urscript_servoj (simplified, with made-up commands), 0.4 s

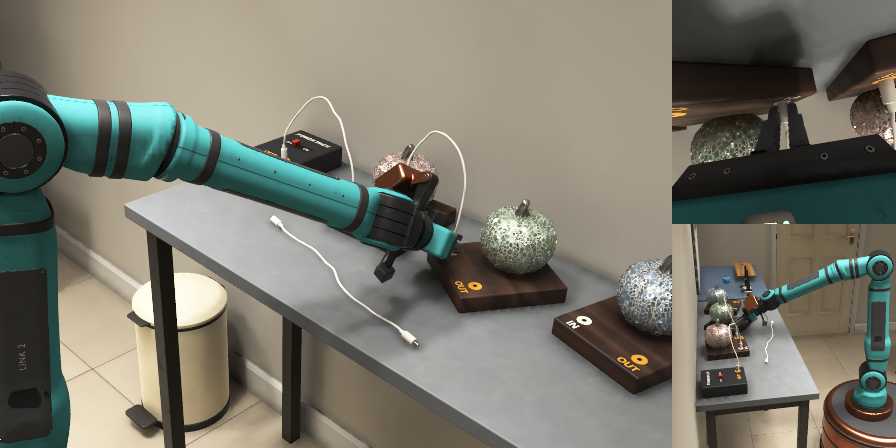R joints 24 -1 118 70 20 -82, 750 -232 900, 84 -3 -54, 3 100 -1, 12. Camera -341 -902 1624, 67 57 -48, 66 -75 3
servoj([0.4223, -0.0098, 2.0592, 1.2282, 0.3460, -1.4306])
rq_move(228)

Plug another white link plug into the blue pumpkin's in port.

servoj([0.4233, -0.0153, 2.0624, 1.2203, 0.3483, -1.4222])
rq_move(191)
